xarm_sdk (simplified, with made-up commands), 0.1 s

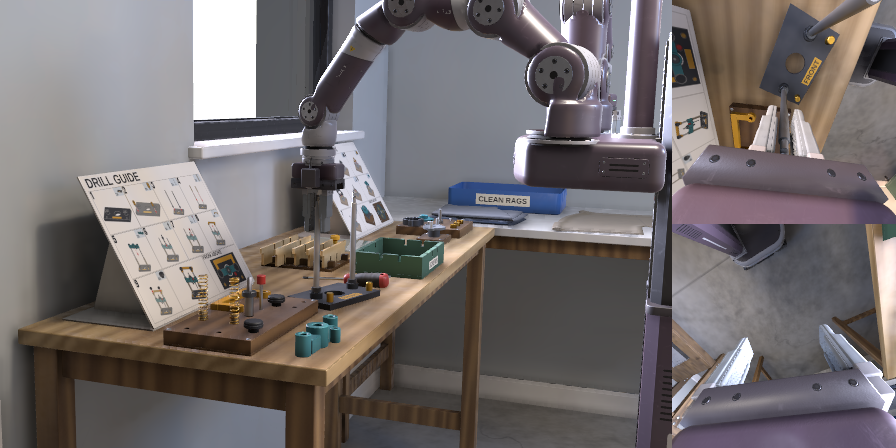R 51 -462 306, 0 0 -100, 96 -27 0, 94. L 524 112 158, 0 1 -100, -100 5 0, 22. Base. Camera -83 1644 407, 34 -93 -15, -94 -35 2
right.set_servo_cartesian([51.1, -462.0, 305.5, 179.9, -0.1, 74.5])
right.set_gripper_position(850)
left.set_servo_cartesian([523.9, 111.8, 157.6, 179.8, 0.4, -93.0])
left.set_gripper_position(203)
base.move(0.0, 0.0, 0.0)

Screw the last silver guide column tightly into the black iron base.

right.set_servo_cartesian([51.1, -462.2, 305.5, 179.9, -0.2, 74.5])
left.set_servo_cartesian([523.1, 112.4, 157.7, 180.3, 0.0, -62.5])
base.move(0.1, 0.0, 0.0)
